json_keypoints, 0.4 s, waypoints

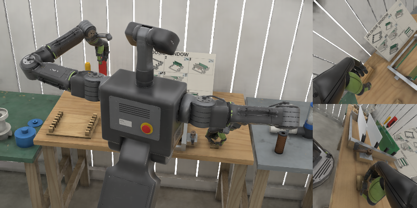R 366 -220 9, 2 0 -100, 25 97 1, 0, tips 17 35 106, 19 54 108, 6 43 71, -10 41 63, -21 39 57. L 420 395 301, 0 0 -100, -100 0 0, 26, tips 15 -26 125, 21 -67 125, 4 -67 125, -13 -68 122, -28 -70 109. Base. Camera -1128 -482 1134, 80 30 -52, 37 -93 3
{"right": {"points": [364.4, -220.2, 128.9, 363.9, -229.4, 8.9, 368.9, -210.0, 9.1], "thumb": [17.1, 35.0, 106.0], "index": [18.8, 54.0, 107.8], "middle": [6.4, 43.4, 70.7], "ring": [-9.8, 41.0, 62.8], "little": [-21.4, 39.3, 57.0]}, "left": {"points": [420.0, 394.2, 421.4, 396.5, 394.8, 301.5, 442.5, 394.7, 301.3], "thumb": [15.0, -26.2, 124.7], "index": [21.3, -67.5, 125.3], "middle": [3.7, -67.0, 125.1], "ring": [-13.0, -67.9, 121.7], "little": [-27.7, -69.6, 109.5]}, "base": [0.0, 0.0, 0.000]}

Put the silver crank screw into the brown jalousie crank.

{"right": {"points": [364.8, -220.3, 158.4, 363.3, -228.8, 38.2, 368.3, -209.4, 38.5], "thumb": [17.1, 37.0, 105.9], "index": [18.7, 52.9, 107.2], "middle": [6.3, 43.2, 71.2], "ring": [-9.8, 40.9, 62.1], "little": [-21.1, 39.3, 56.9]}, "left": {"points": [420.0, 394.1, 421.5, 396.5, 394.7, 301.6, 442.4, 394.6, 301.4], "thumb": [15.1, -26.0, 124.7], "little": [-27.7, -69.8, 109.5]}, "base": [-0.2, 0.1, 0.000]}
